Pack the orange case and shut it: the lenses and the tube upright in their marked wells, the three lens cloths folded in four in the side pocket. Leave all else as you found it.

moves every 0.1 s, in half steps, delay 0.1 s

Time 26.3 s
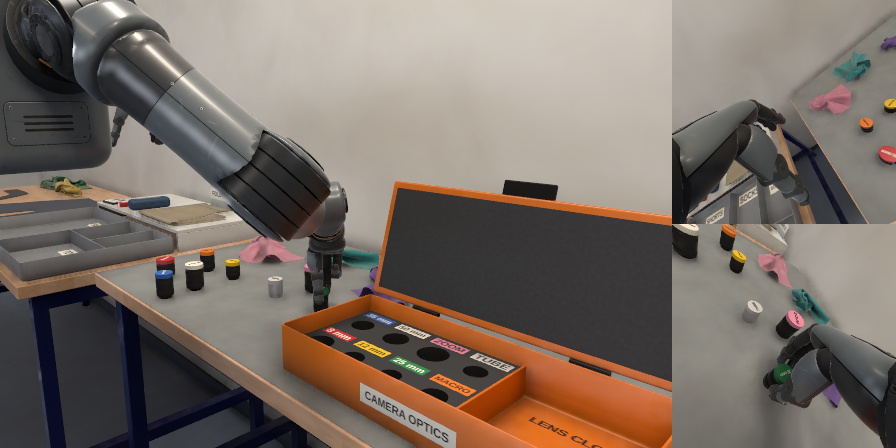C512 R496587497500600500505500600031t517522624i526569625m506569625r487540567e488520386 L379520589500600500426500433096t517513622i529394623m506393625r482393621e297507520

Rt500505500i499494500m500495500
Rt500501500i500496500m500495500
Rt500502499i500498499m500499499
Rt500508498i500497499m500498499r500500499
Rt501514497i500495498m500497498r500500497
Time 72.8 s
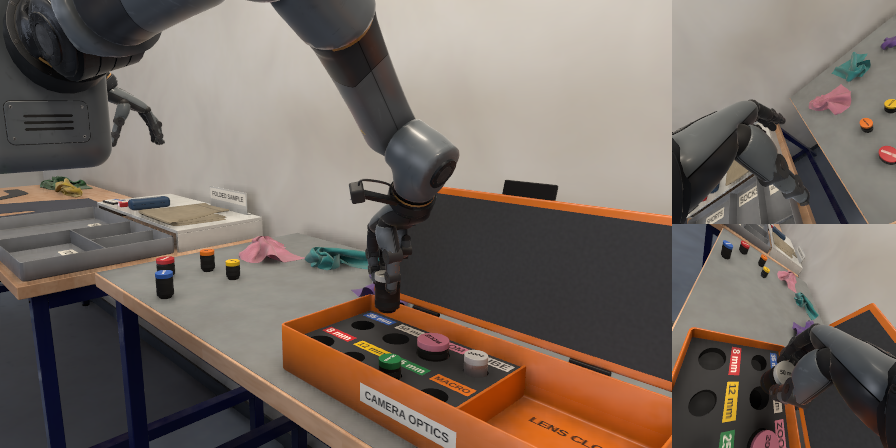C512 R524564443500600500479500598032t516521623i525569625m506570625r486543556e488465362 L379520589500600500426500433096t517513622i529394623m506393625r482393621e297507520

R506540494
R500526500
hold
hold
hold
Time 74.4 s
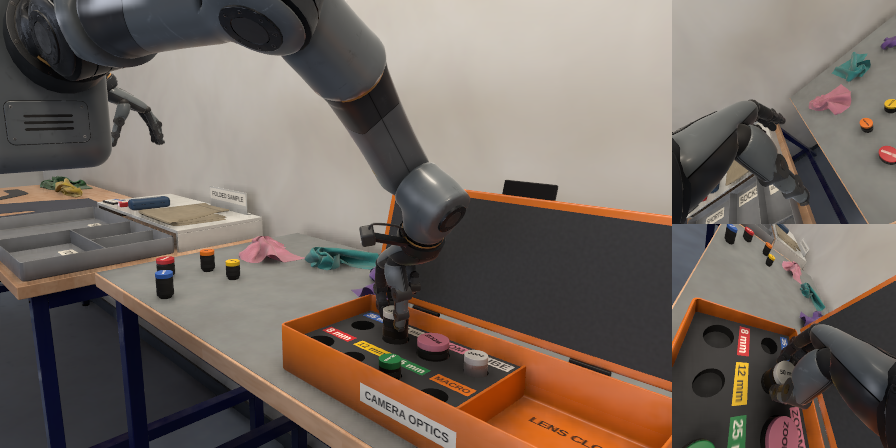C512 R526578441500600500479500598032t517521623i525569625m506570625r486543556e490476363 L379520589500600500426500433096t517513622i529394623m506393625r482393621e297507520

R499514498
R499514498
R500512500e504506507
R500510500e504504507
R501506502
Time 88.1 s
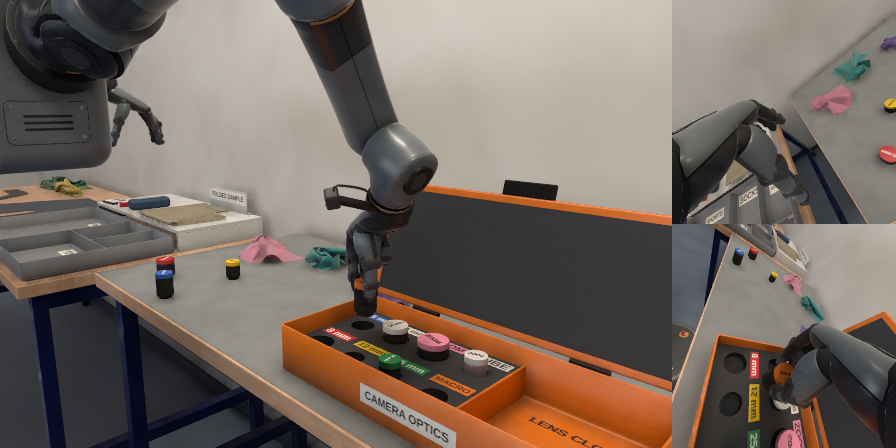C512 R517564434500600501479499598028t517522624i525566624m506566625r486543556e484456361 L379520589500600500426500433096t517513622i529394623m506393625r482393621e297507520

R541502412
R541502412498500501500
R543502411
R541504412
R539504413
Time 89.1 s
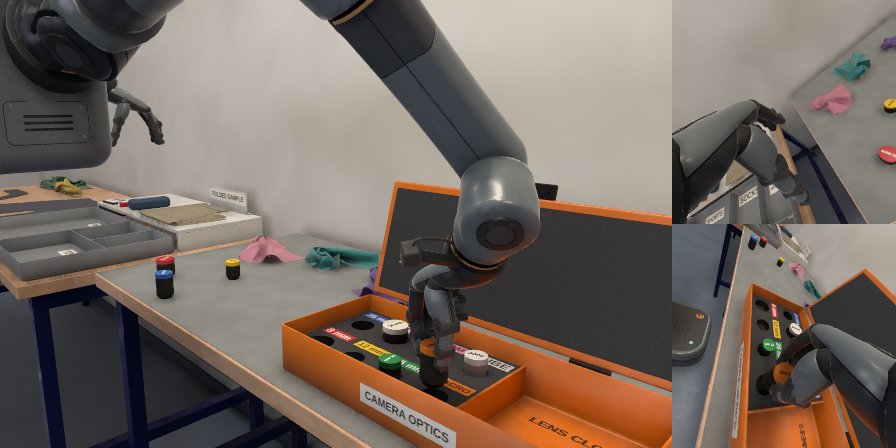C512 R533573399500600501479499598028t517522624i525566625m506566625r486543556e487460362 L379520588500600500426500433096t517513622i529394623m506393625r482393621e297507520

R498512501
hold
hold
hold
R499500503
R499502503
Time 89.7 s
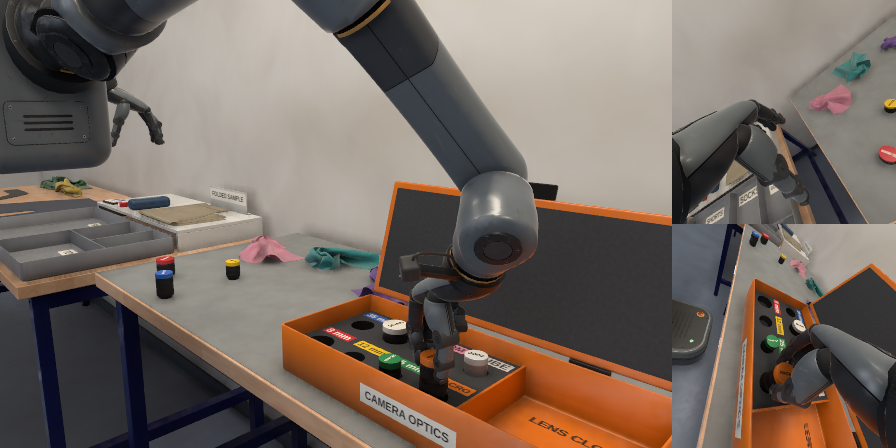C512 R533575399500600500479500598028t517522624i525566625m506566625r486543556e487461362 L379520588500600500426500433096t517513622i529394623m506393625r482393621e297507520

R498506501
R499508498
R499512498
R500514500e501512497
R500514500
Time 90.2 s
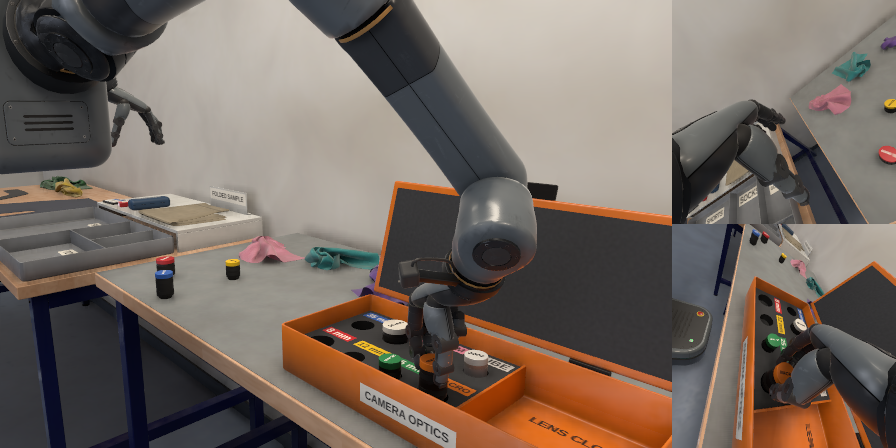C512 R533577400500600500479500598028t517522624i525566625m506566625r486543556e488463363 L379520589500600500426500433096t517513622i529394623m506393625r482393621e297507520

R499514498
R499512503
R498514501
R500512500
R502510499
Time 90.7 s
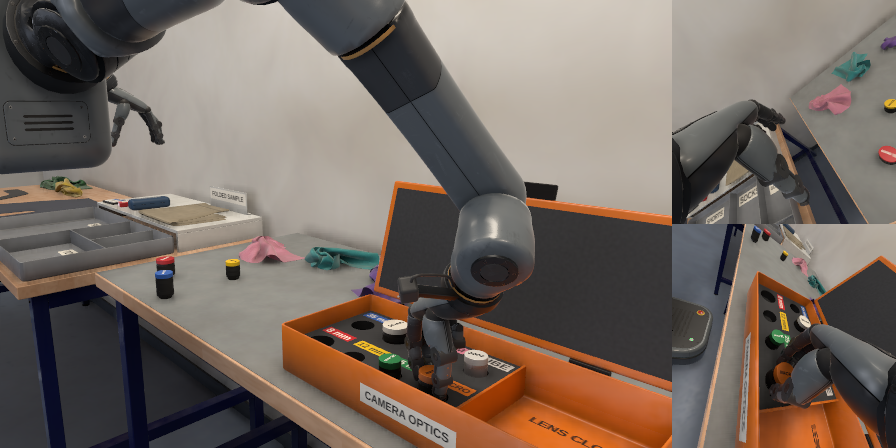C512 R533581400500600500479500598028t517522624i525566625m506566625r486543556e489466363 L379520589500600500426500433096t517513622i529394623m506393625r482393621e297507520

R500506500
R500504500
hold
hold
Rt500512498i500496499m500491497
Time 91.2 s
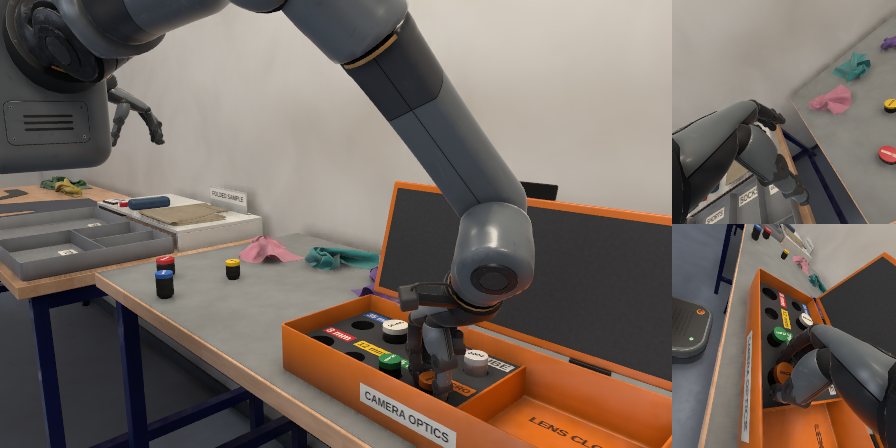C512 R533583400500600500479500598028t517522624i525566625m506566625r486543556e490466363 L378520589500600500426500433096t517513622i529394623m506393625r482393621e297507520

Rt500504500i500498500m500497499
Rt500499500i500501500m500501500
Rt500499500i500502500
Rt500499500i500502500m500502500
Rt500498500i500503500m500502500
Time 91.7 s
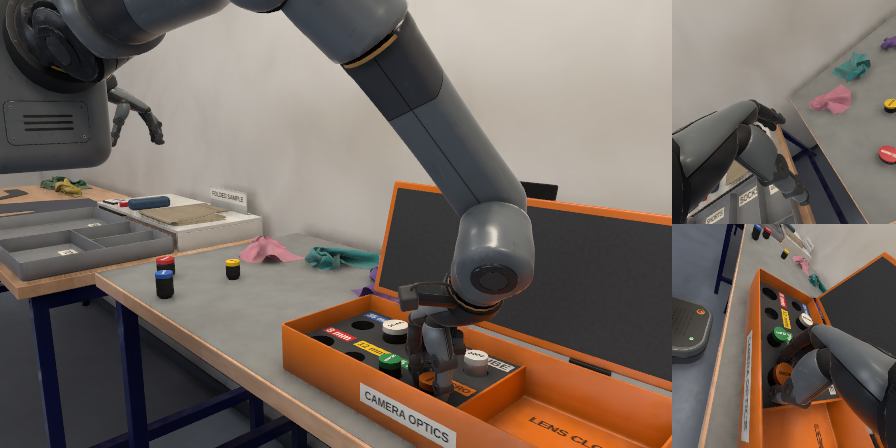C512 R533582400500600500479500598032t517519624i525568625m506568625r486543556e489466363 L379520589500600500426500433096t517513622i529394623m506393625r482393621e297507520

Rt500495500i501507500m500508500r500499502
Rt500493500i501509500m500510500r500499505
Rt500497500r500499505
Rt500500499r500499505
Rt500502500i500502500r500499505
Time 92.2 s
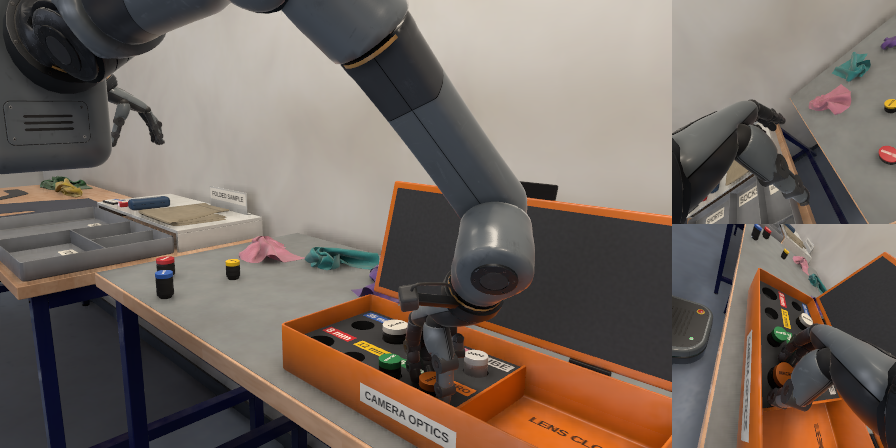C512 R533583400500600500479500598047t517514624i526577625m506578625r487542561e490466363 L379520589500600500426500433096t517513622i529394623m506393625r482393621e297507520

Ri500501500r500499505
hold
hold
R499488498t500497500i500504500m500503500
R500472500
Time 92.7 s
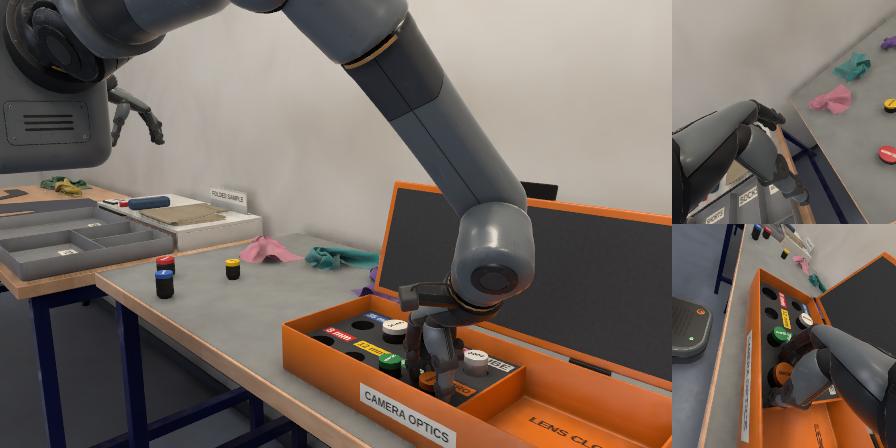C512 R533582399500600500479500598047t517515624i526579625m506579625r487541567e489466363 L379520589500600500426500433096t517513622i529394623m506393625r482393621e297507520

R498454501m500503500
R496444505t500498500i500501500
R486442526
R473448551
R463466571
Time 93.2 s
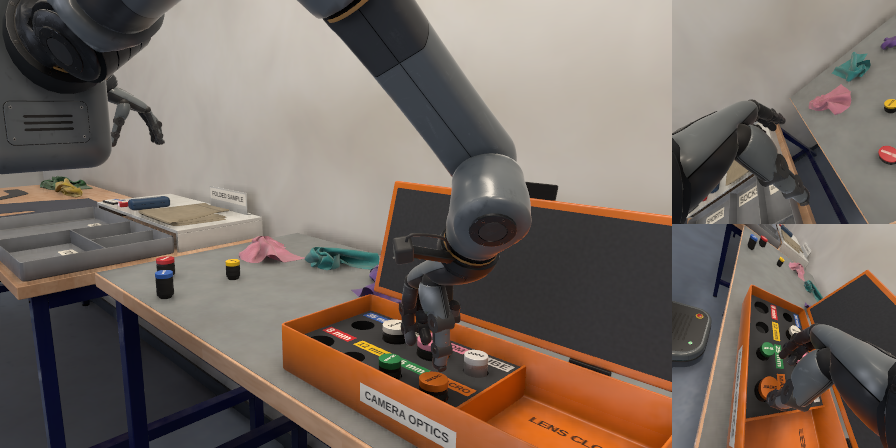C512 R530568405500600500479500598053t517512624i527582625m506582625r487541567e484456360 L379520588500600500426500433096t517513622i529394623m506393625r482393621e297507520

R459486581
R456496583
R457496585
R456496583
R456496583
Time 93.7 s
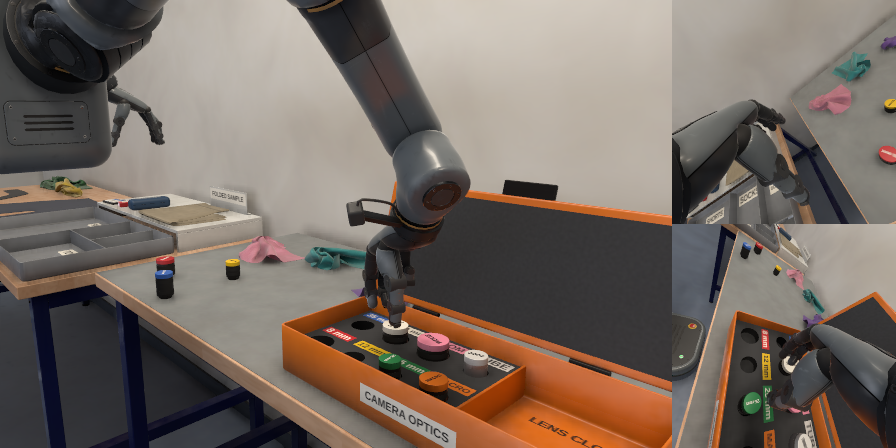C512 R519566427500600499479501598053t517512624i527582625m506582625r487541567e483455361 L379520589500600500426500433096t517513622i529394623m506393625r482393621e297507520

R454496584
R454496584
R456496583
R454498584
R453498582
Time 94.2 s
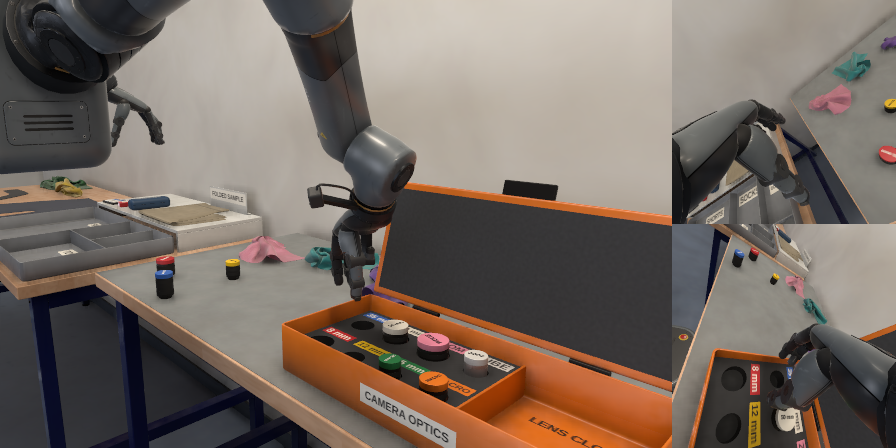C512 R507565449500600499479501598053t517512624i527582625m506582625r487541567e488461363 L379520589500600500426500433096t517513622i529394623m506393625r482393621e297507520

R453498582
R452498581
R452498581503500501500
R452500581
R452502581
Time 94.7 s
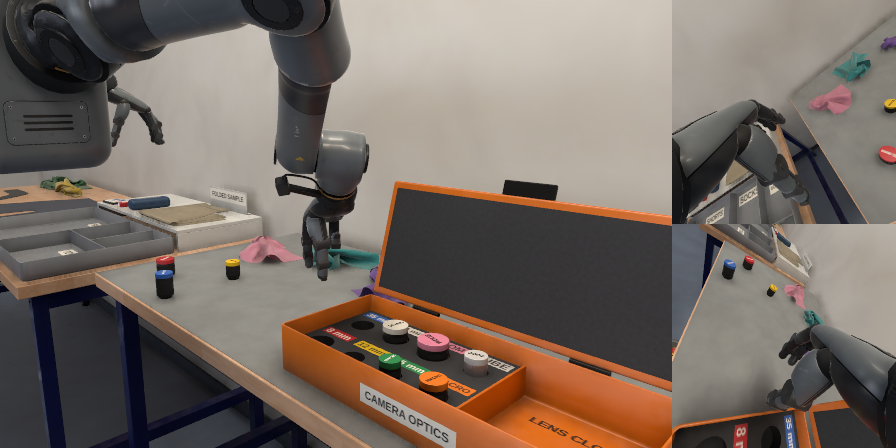C512 R494565471500600500479500598053t517512624i527582625m506582625r487541567e495474370 L379520589500600500426500433096t517513622i529394623m506393625r482393621e297507520

R449502580
R451500579
R451502579
R451502579
R449502580
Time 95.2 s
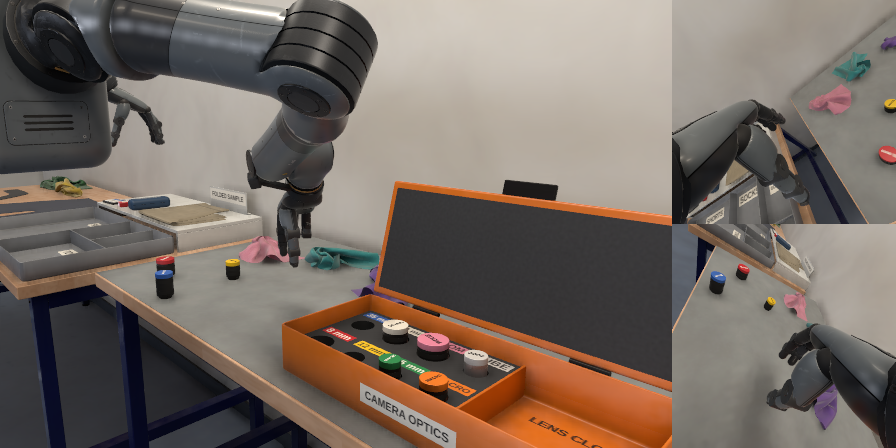C512 R481566492500600500479500598053t517512624i527582625m506582625r487541567e501492384 L379520589500600500426500433096t517513622i529394623m506393625r482393621e297507520

R449500580
R451502579
R451502579
R448502578e496536586
R450500577e491530586
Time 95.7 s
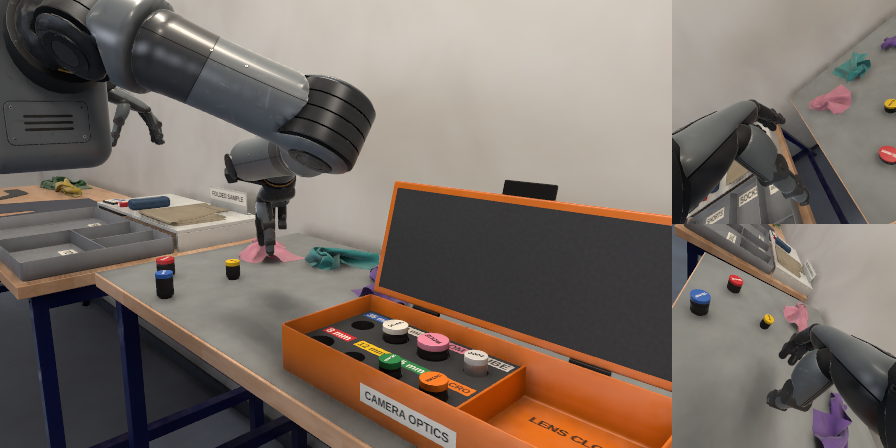C512 R467566514500600500479500598053t517512624i527582625m506582625r487541567e501506406 L379520589500600500426500433096t517513622i529394623m506393625r482393621e297507520

R451500579
R450502577
R448502578
R449500580
R451502579
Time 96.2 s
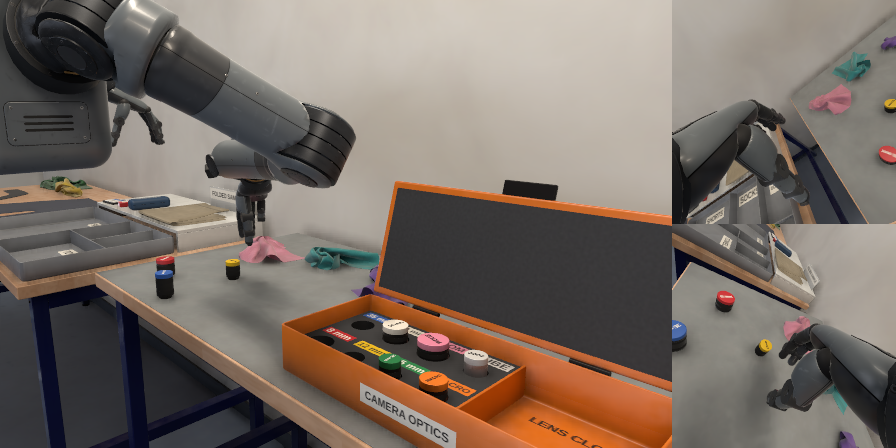C512 R454567535499600500480500598053t517512624i527582625m506582625r487541567e494513429 L379520589500600500426500433096t517513622i529394623m506393625r482393621e297507520

R451504576
R455518571502498499500
R461536561
R476552537502500499500
R491558513e477516512
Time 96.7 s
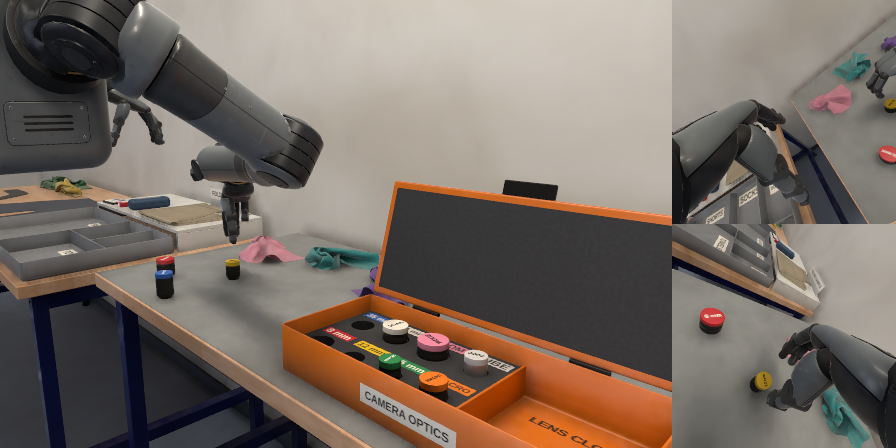C512 R443574552500600500479500598053t517512624i527582625m506582625r487541567e483517446 L378520589500600500426500433096t517513622i529394623m506393625r482393621e297507520

R502550499
R503536498
R501520497
hold
hold
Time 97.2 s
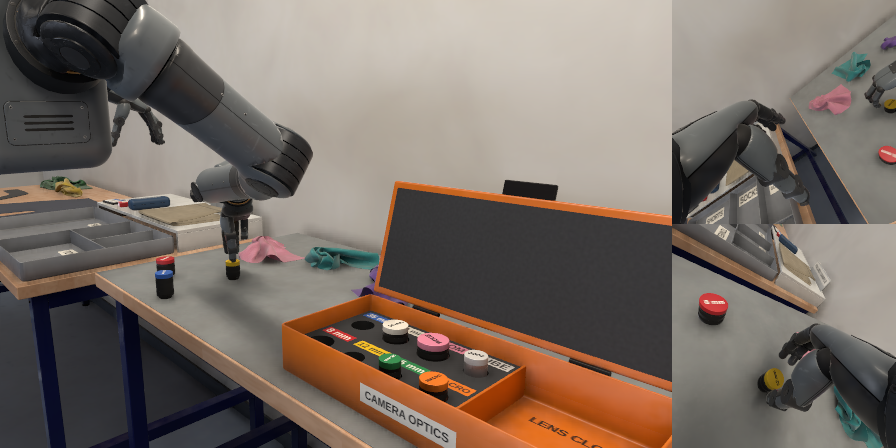C512 R443582552500600500479500598053t517512624i527582625m506582625r487541567e481519446 L379520588500600500426500433096t517513622i529394623m506393625r482393621e297507520

hold
R500508500
R500516500
R500524500
R497530499
